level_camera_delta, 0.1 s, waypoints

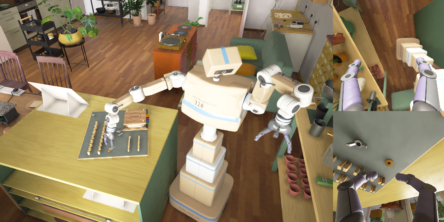R -425 1190 1080, -25 95 -18, 59 0 -81, 38, tips 0 -32 133, 0 23 130. L 485 797 729, 0 100 0, -84 0 54, 126, tips 0 75 146, 0 -74 147. Base. Camera 1241, -1 63 78, 100 1 0

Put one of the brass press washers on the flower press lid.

R499539499499501501497t500507497i500502501 L500500500 B500500500
